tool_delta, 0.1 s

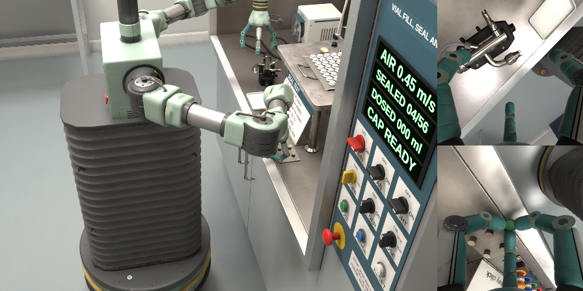R 195 1080 1308, 0 100 0, -67 0 74, 14, tips 0 -16 132, 14 7 132, -13 7 132. L 169 948 1834, -2 97 -24, -7 -24 -97, 121, tips 0 68 147, 59 -34 147, -59 -34 147. Base. Camera 1093, 1 62 78, 100 -1 0

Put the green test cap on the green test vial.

R500500490500500500486t500502498i496498497m504498497 L500500500t500500499i500501500m500500500 B500500500
